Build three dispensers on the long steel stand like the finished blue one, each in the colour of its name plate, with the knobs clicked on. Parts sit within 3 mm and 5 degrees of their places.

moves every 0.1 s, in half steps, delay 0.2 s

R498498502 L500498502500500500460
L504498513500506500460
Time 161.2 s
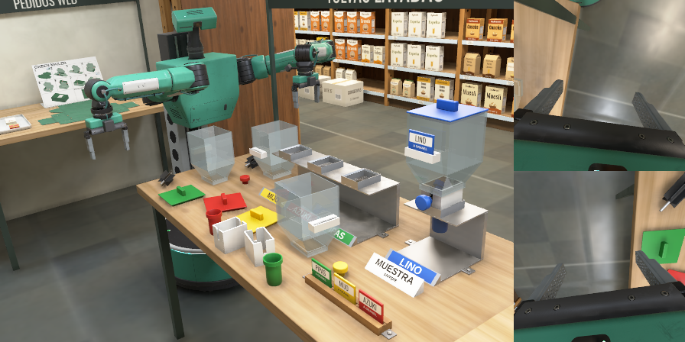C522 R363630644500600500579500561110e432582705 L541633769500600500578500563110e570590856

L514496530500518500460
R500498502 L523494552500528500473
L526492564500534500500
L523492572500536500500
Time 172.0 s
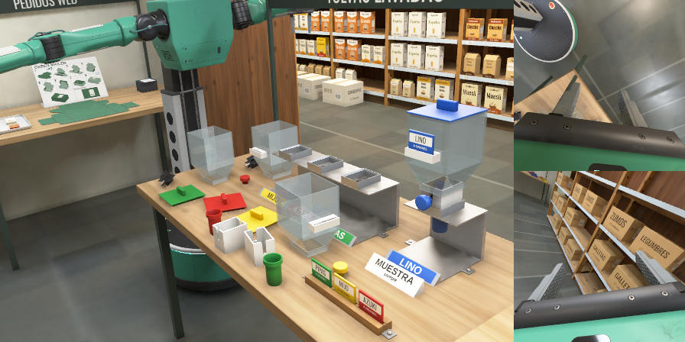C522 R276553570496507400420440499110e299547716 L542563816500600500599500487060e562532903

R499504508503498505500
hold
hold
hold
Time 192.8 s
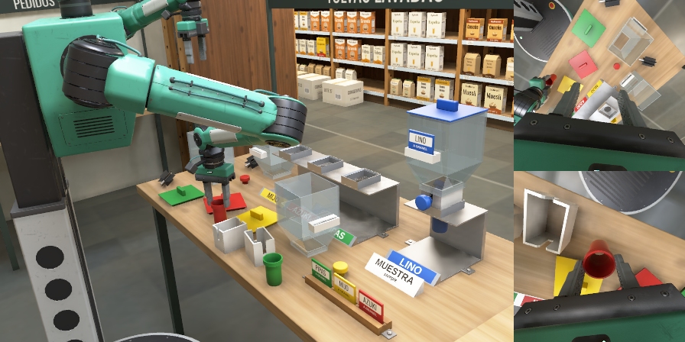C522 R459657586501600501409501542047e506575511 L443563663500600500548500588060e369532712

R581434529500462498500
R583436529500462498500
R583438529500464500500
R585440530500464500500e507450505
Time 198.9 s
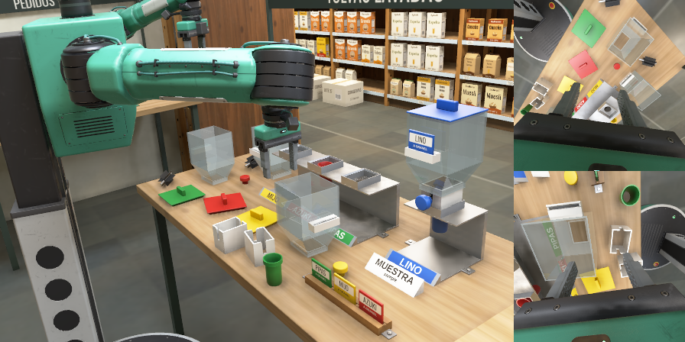C522 R504621542501600501416501446072e506542454 L443563663500600500548500588060e369532712

R477568416
R478578422
R481584433
R485588447
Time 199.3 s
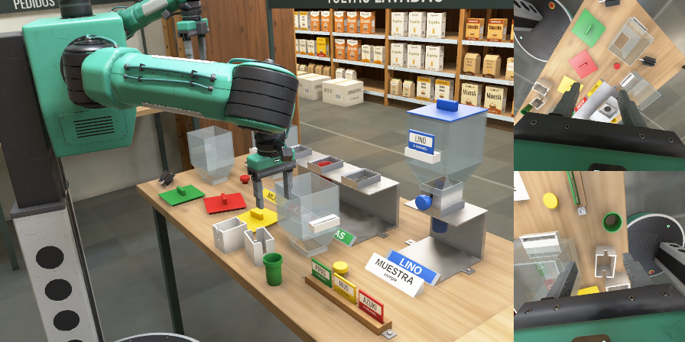C522 R498634524500600501416501446072e497546437 L443563662500600500548500588060e369532712

R489578462
R495560479
R497540492e505512509
R499528496
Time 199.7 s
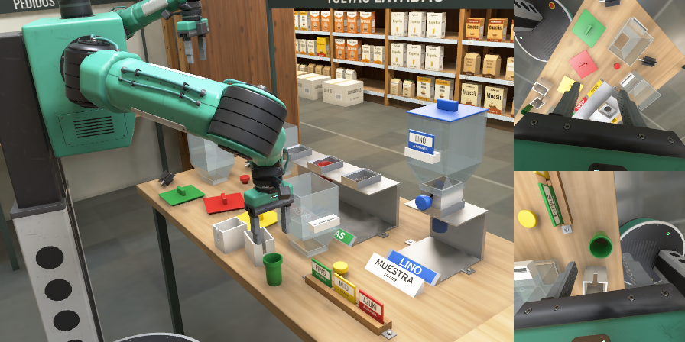C522 R496651514500600501416500446072e491553431 L443563662500600500548500588060e369532712

R498518498
hold
hold
hold
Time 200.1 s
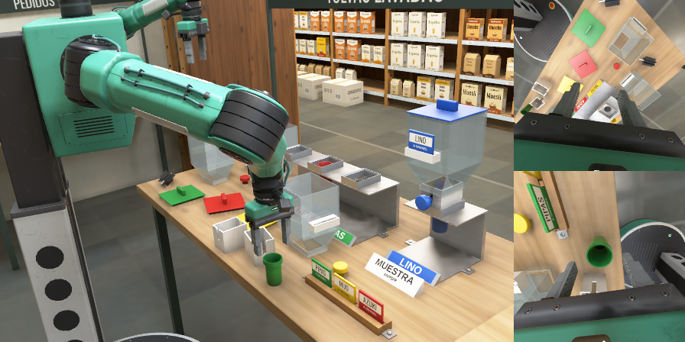C522 R496657513500600501416500446072e491556432 L443563663500600500548500588060e369532712

hold
hold
R498498502
hold
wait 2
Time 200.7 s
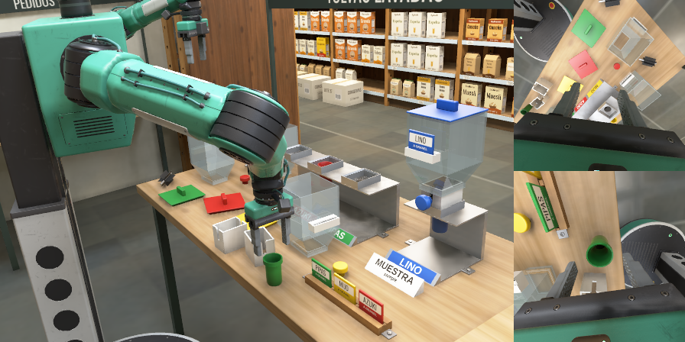C522 R496657513500600501416501446072e491556432 L443563662500600500548500588060e369532712

R498512500500502498500
R496526499
R496534497
R498534498
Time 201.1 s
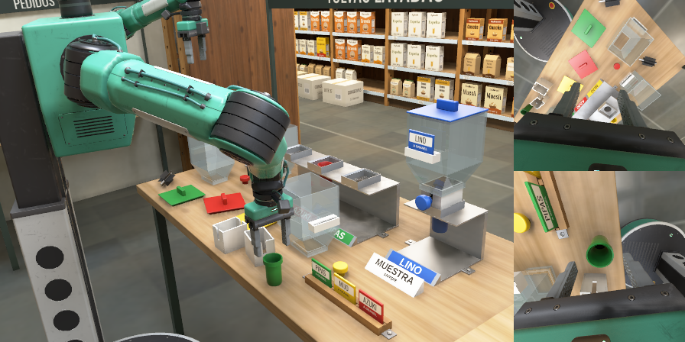C522 R496659513501600501415501447072e492556432 L443563662500600500548500588060e369532712

R500526498
R498518500
R498508500
hold
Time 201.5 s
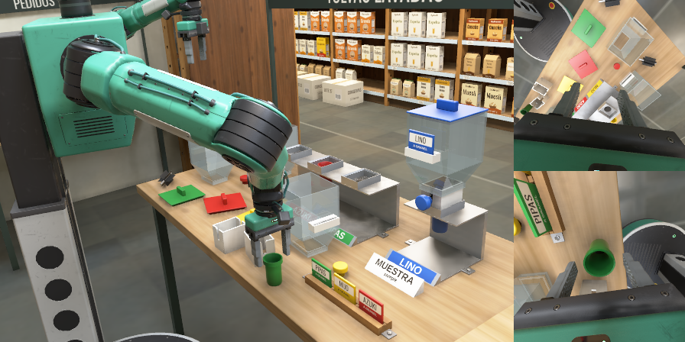C522 R495665513501600501415501447072e492560434 L443563663500600500548500588060e369532712

hold
R498500498500500500460
R498500498500500500460
R498498500500500500460
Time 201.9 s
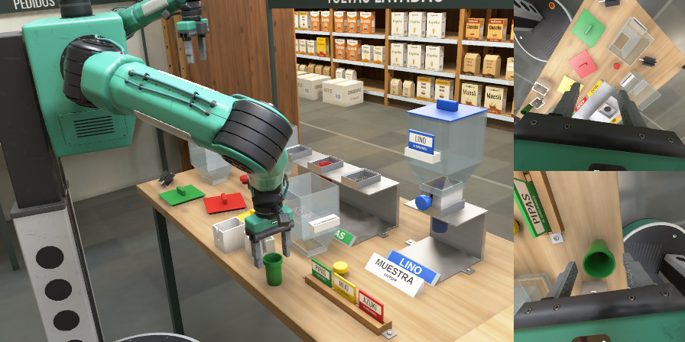C522 R495666513501600501415501447072e492561435 L443563662500600500548500588060e369532712

R498498500500500500490
R500494500500500500490
R500476502500500500490
R499450508
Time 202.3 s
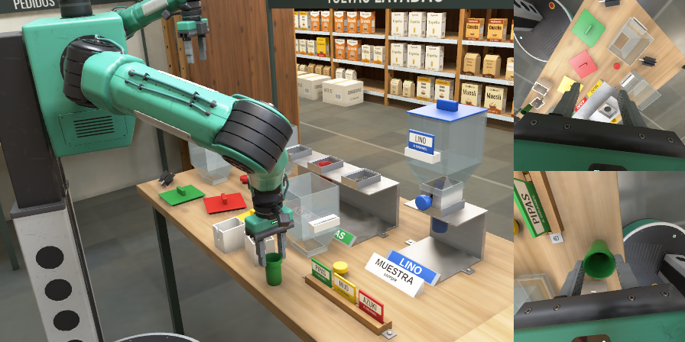C522 R495666513501600501415501447047e492561435 L443563663500600500548500588060e369532712

R498424518
R496404528e510458501
R499394534e515452508
R503392539e518452515
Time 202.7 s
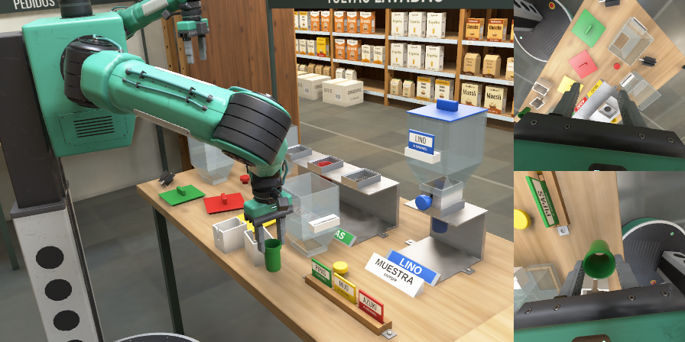C522 R495654516501600501415501447047e492557433 L443563662500600500548500588060e369532712

R505394541
R508394544
R514398546
R522402549
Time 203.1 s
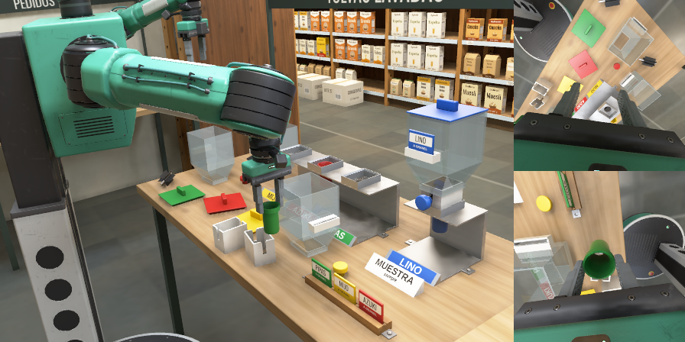C522 R496632524501600501415501447047e495548436 L443563663500600500548500588060e369532712

R535410555e528456544
R550422559e531458555
R568442564500498500500e532470561
R580464565e532482565
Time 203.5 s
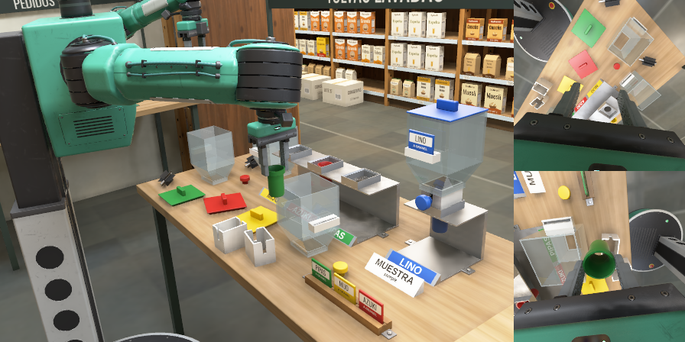C522 R502613535501600501415501447047e500539443 L443563662500600500548500588060e369532712

R586486566
R588498566
R588510564
R590516565
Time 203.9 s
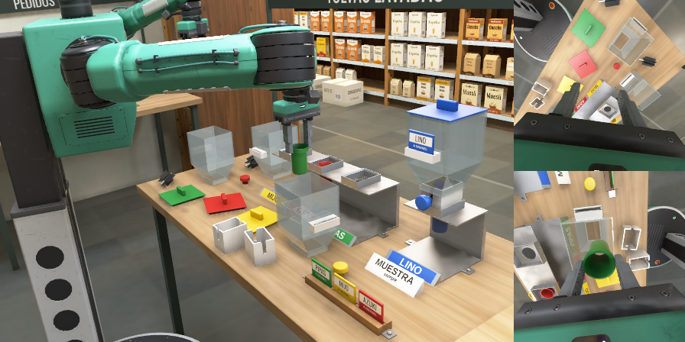C522 R519607549500600500416500446047e507534456 L443563663500600500548500588060e369533712

R588520564e523516586
R588524564e518516587
R588528562e516522593
R586532562502500500500e511528598
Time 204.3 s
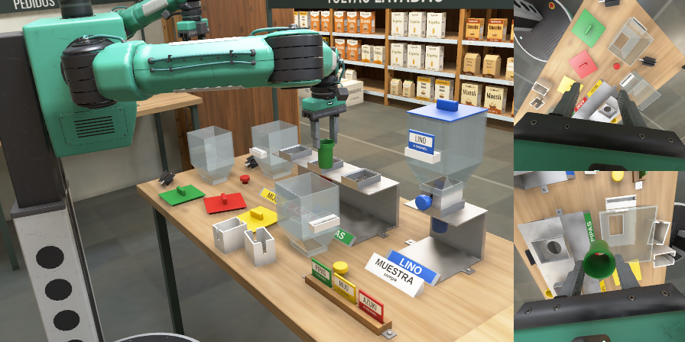C522 R538610563500600500416500446047e512537473 L443563663500600500548500588060e369533712

R583532560
R576532553
R555534538
R535528523
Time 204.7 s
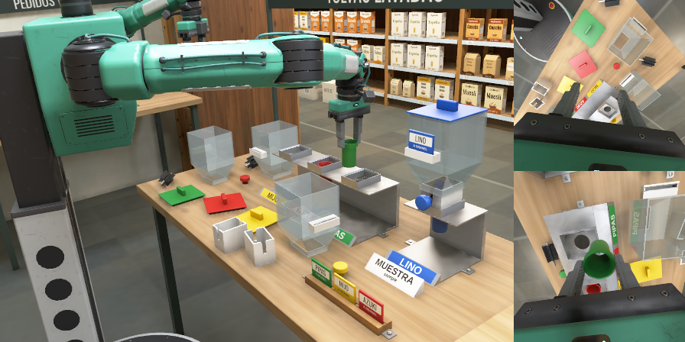C522 R556616577499600501416500446047e514542492 L443563663500600500548500588060e369532712

R517516508
hold
hold
hold
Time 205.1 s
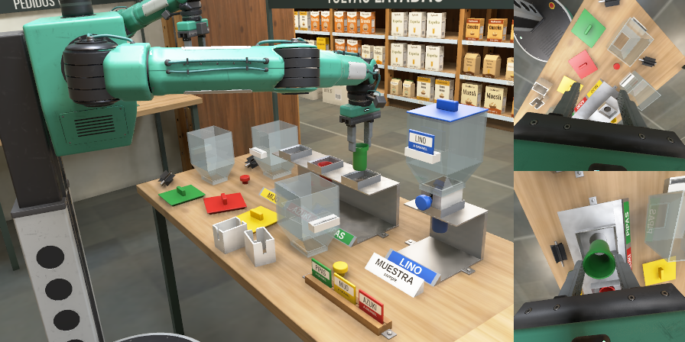C522 R563621582500600501416500446047e513547503 L443563663500600500548500588060e369532712

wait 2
R499498496
hold
R499498496
hold
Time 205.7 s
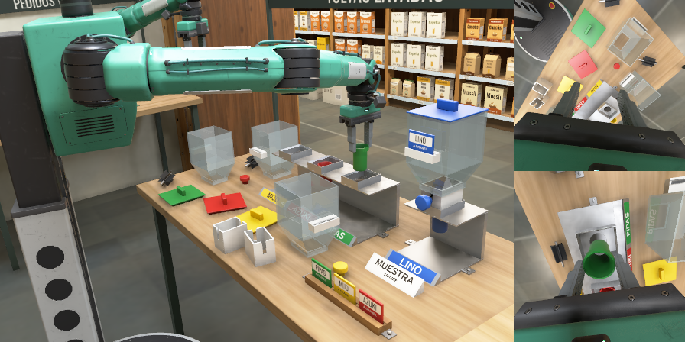C522 R562621581500600501416501446047e513547503 L443563663500600500548500588060e369532712

hold
R500528498498500498500
R502556500
R500562500
R500548498
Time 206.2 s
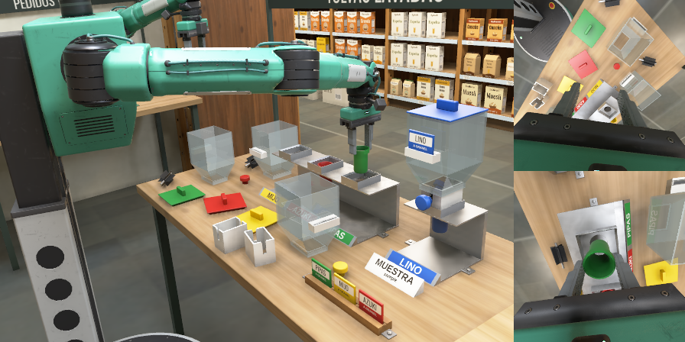C522 R563625581501600500416501446047e513548504 L443563663500600500548500588060e369532712

R498544498e496522518
R498548498
R498550498
R498548498
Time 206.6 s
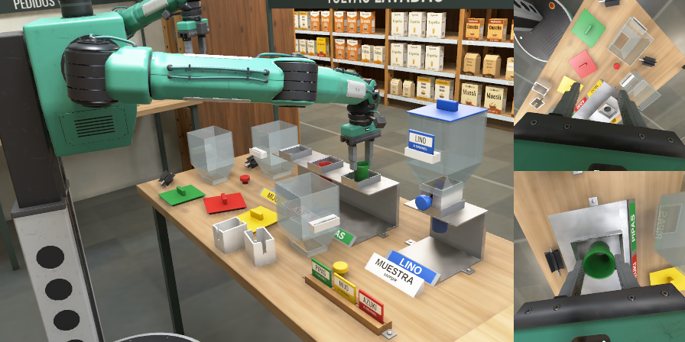C522 R563636582501600500416501446047e512555507 L443563663500600500548500588060e369532712

R499538496
R501524496
R498512498
hold
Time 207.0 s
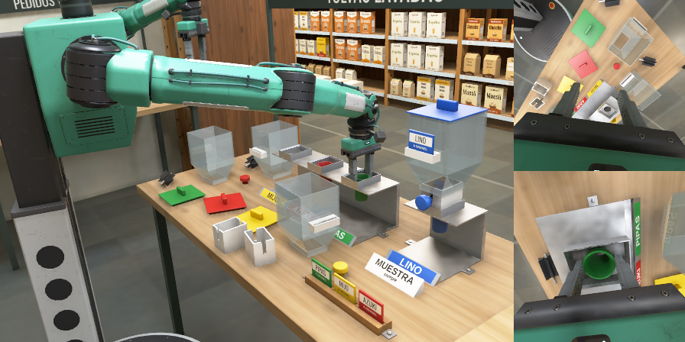C522 R563645582501600500416501446047e511560509 L443563663500600500548500588060e369533712

hold
hold
R498500498500500500510
R498500498500500498509
hold
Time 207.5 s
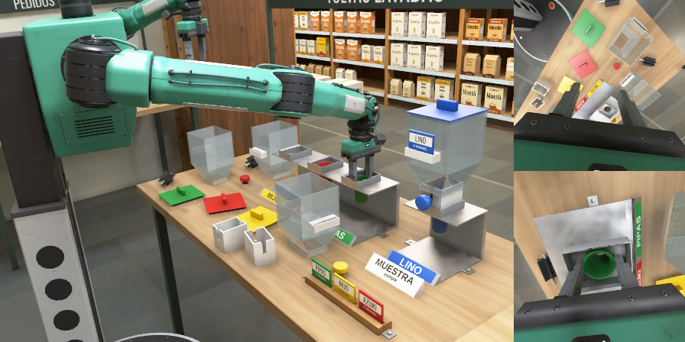C522 R563646582501600500416501446047e511561510 L443563663500600500548500588060e369533712

hold
R498488498
R498470498
R494446497
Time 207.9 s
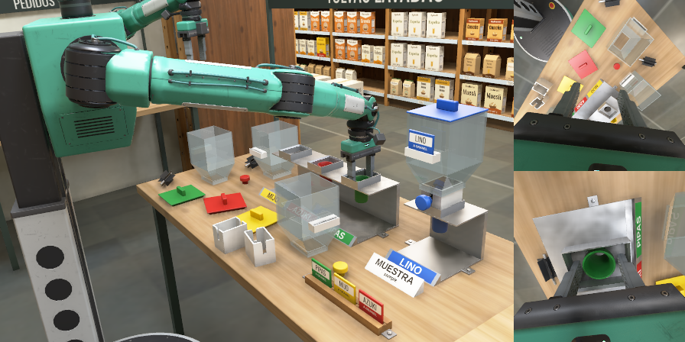C522 R563646582502600500416501446056e511561509 L443563663500600500548500588060e369533712

R484428496e511458481
R464424495500502500500e512452473
R434432495500504502500e509452461
R410452492500506502527
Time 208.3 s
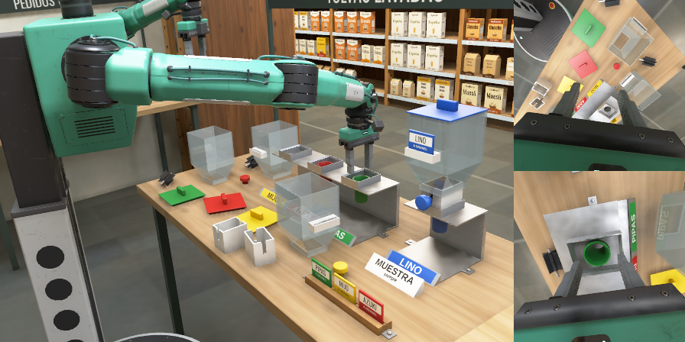C522 R561635582502600500416502446056e512556506 L443563663500600500548500588060e369533712

R398472490500506500500
R390488489500506500500
R388500489500506502500e500492470
R391506487500506502500e500494474
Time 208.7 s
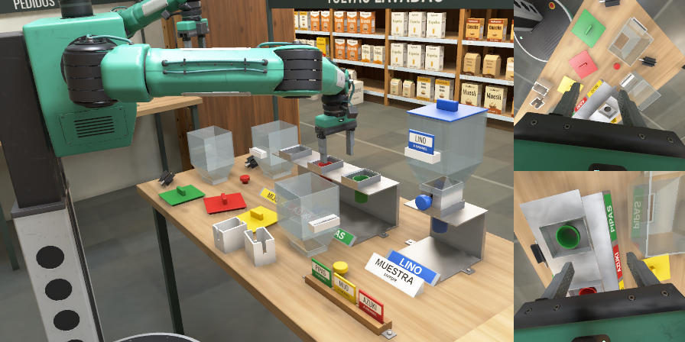C522 R543626581502600500414502450083e514547496 L443563663500600500548500588060e369532712

R391512485500506502500e499504478
R391518483500506502500e499510480
R392520479500506500500e498512484
R394524476500506500500e498516486
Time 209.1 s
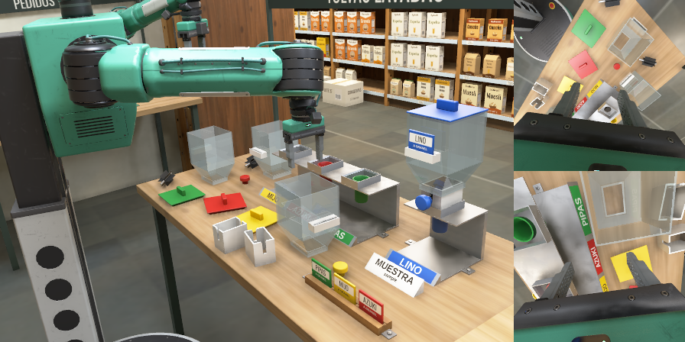C522 R520628578502600500412501453083e514546489 L443563663500600500548500588060e369533712

R397528472500506502500e498518488
R400532464500506502500e498520488
R405534457500506500500e498520484
R412538446500506500500
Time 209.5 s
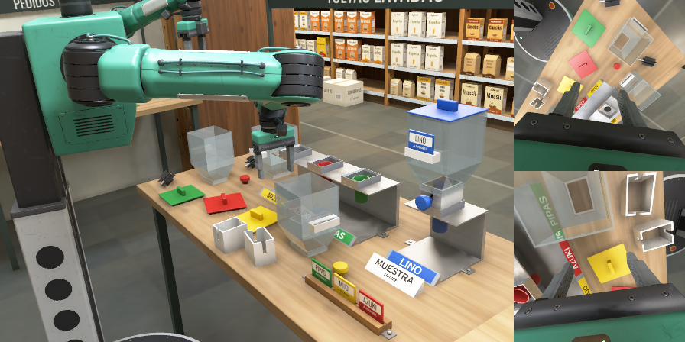C522 R499633573501600500410501457083e513549486 L443563663500600500548500588060e369532712

R424540435500506502500
R442548423500506502500
R465554415500506500500
R495556419500506500500
